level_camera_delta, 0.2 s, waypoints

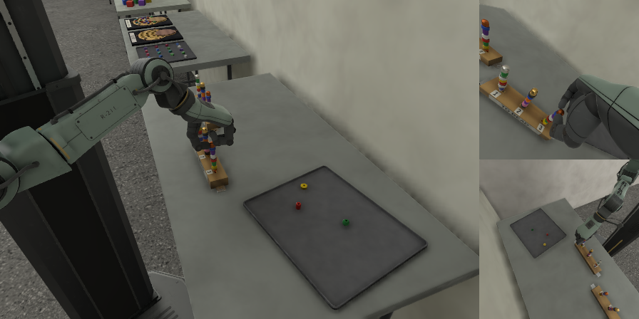R -83 489 688, 0 100 -1, 91 1 41, 6, tips 23 38 129, 24 75 131, 8 53 89, -13 48 79. Base. Camera 594, -2 61 79, 100 3 0

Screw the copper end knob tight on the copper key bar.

R501500500501475500498t499502499i501500500m500500500r500500499 B500500500
